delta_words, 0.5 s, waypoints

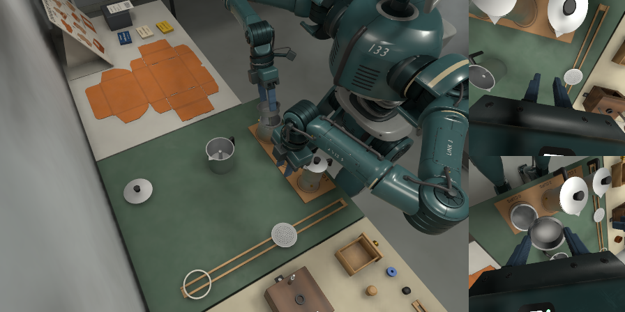R 105 697 696, 18 93 -32, 30 -36 -88, 65. L 137 711 462, -4 100 3, 48 4 -87, 26. Base. Camera 1674, 0 82 58, 100 0 0

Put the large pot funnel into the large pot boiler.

R right 15 down 36 away 24 tipaway 18 ccw 9 tipleft 12 close 8 L right 1 down 1 near 2 tipnear 2 cw 2 tipright 2
